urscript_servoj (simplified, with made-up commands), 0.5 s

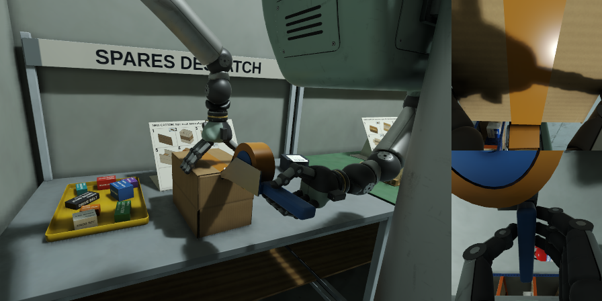R joints 28 51 -115 120 22 22 -169, 163 50 1041, 8 100 0, 9 -1 -100, 16, tips 0 -18 145, 23 17 147, 0 15 146, -23 14 146. L joints 101 10 -128 104 -52 2 -91, 454 45 1002, 1 -1 -100, -4 -100 1, 126, tips 0 102 125, 23 -101 130, 0 -101 130, -23 -100 130. Torso joints 922. Base. Camera -194 367 1247, 85 -46 -25, -47 -88 3
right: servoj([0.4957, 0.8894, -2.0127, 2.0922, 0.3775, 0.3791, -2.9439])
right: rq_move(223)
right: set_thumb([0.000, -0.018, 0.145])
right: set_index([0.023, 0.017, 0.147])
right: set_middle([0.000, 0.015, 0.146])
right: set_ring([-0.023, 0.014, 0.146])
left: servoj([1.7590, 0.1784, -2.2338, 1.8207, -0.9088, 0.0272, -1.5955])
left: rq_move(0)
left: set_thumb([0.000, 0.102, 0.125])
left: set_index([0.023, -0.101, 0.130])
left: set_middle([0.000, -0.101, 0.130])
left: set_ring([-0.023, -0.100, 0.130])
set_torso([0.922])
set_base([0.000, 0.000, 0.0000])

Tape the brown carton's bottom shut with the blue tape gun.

right: servoj([0.4843, 0.8690, -2.0143, 2.0455, 0.3911, 0.4058, -2.9906])
right: rq_move(253)
right: set_thumb([0.000, 0.010, 0.131])
right: set_index([0.023, -0.005, 0.137])
right: set_middle([0.000, -0.003, 0.139])
right: set_ring([-0.023, 0.003, 0.142])
left: servoj([1.7551, 0.1759, -2.2369, 1.8160, -0.9087, 0.0270, -1.5979])
left: set_thumb([0.000, 0.098, 0.129])
left: set_index([0.023, -0.097, 0.133])
left: set_middle([0.000, -0.099, 0.132])
left: set_ring([-0.023, -0.099, 0.132])
set_base([0.000, 0.000, 0.0002])
